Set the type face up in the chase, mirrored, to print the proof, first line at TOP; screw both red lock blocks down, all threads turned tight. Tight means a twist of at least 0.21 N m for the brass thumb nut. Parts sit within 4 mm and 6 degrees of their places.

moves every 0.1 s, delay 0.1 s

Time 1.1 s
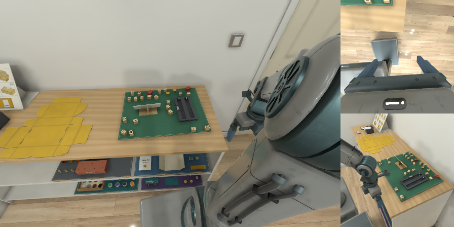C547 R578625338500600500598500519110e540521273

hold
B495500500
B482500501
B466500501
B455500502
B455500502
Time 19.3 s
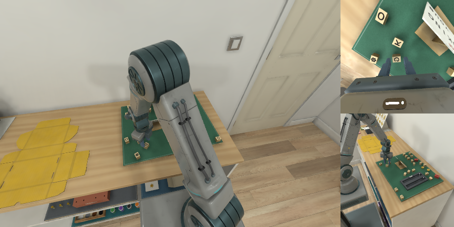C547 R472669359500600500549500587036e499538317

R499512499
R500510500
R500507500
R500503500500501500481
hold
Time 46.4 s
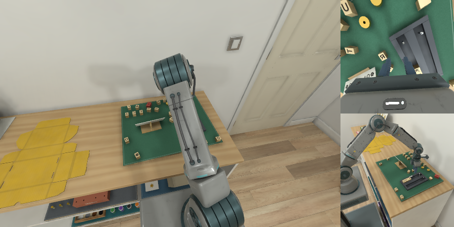C547 R512666420500600499596500472036e503563346

R451500553502541502500
R456503548502537502500
R463505540502532502500
R474507529502523501500
R485508518501514501500
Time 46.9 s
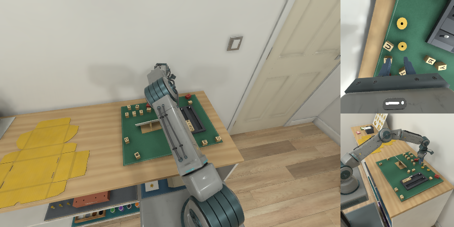C547 R489668444498600503558503419036e498590358

R494504509501507501500
R499501503
hold
hold
R498501497500499500500
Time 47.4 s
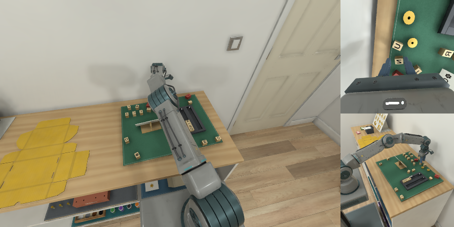C547 R486669447498600504550504414036e499594359

R497503493
R497506494500499500500
R499509498
R500510501
R500508501
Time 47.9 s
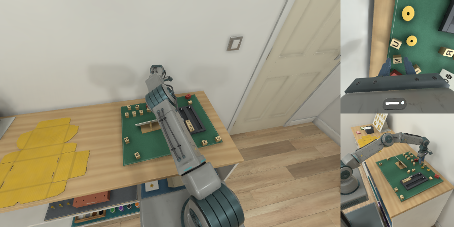C547 R485673446498600504551504414036e497593358

R500505500
R500503500500500500481
hold
hold
hold
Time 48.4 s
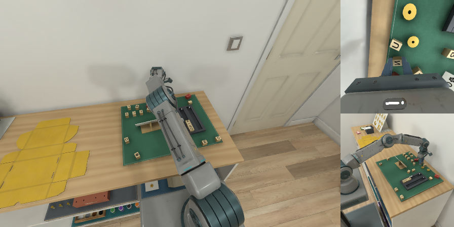C547 R485675446498600503551504414025e497594359

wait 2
R501494499
R503487498500499500500
R508477493500493501500
R516474485500486501500e497465487
R529479475500477501500e502455483
R538489466499469501500e511452482
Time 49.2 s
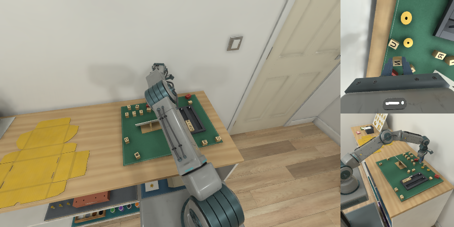C547 R490665441496600504564505423025e497579353

R545497459499463502500e520452483
R548500456499460502500
R549500455500459503500
R548501456501460503500
R544506460501463503500
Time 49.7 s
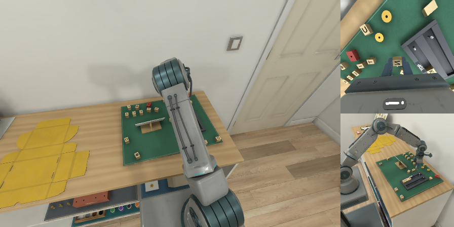C547 R515664419490600500598509483025e512556344

R537512466501468503500
R527514477500477502500
R517512486500486501500
R507508493500494500500
hold
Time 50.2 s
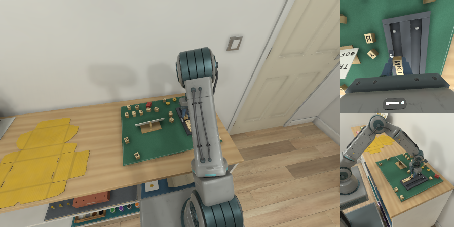C547 R530669405487599496596513526025e524552343

hold
R500500501500500500500
R500500500
R500501499499500501500
R500503498497500502500
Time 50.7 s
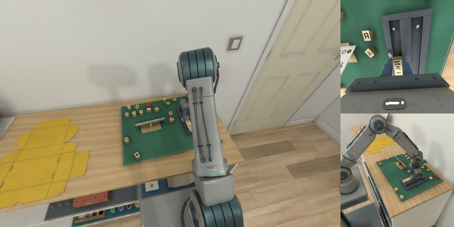C547 R530670405487599496595514526025e524552344

R502503498
R502502499
R501502499501500498500
R500504499501500494500
R500505499502500493500
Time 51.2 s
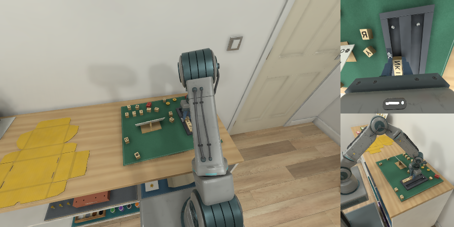C547 R530672404489599494596512526025e522553344

R500505499502500494500
R499504499502500495500
hold
R500501499500500499511
R500501499
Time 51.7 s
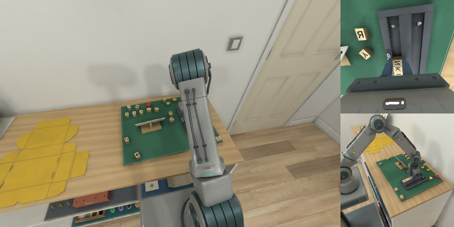C547 R530673404497600497596504526030e518553344

hold
hold
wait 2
R499494500
R497488501
R489484505500502500500
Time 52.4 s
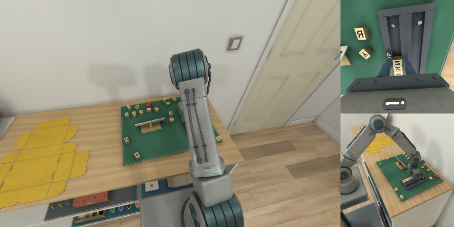C547 R530672404497600497596504526036e518552342

R478484510500505500500
R463490516500508499500
R450496521501510499500e467515502
R441500526501512499500
R436500528501513498500
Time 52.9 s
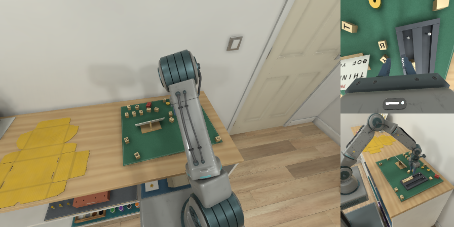C547 R511666412498600498599503514036e505557342

R435500528501514499500
R436500527501514499500
R442502525501512499500
R451505522501510500500
R466507516501507500500
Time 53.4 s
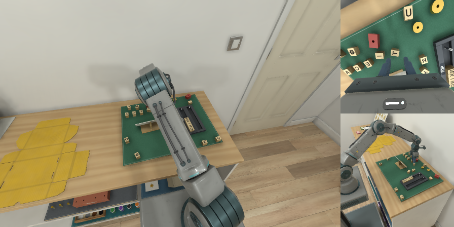C547 R478667426500600499599500490036e490575347

R479508509501505500500
R490505504
hold
hold
hold
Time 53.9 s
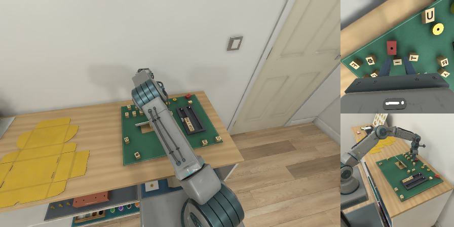C547 R470669430500600500599500483036e488580349

hold
hold
R500500498500499500500
R499500496
R498500495500498500500
R498500495500498500500
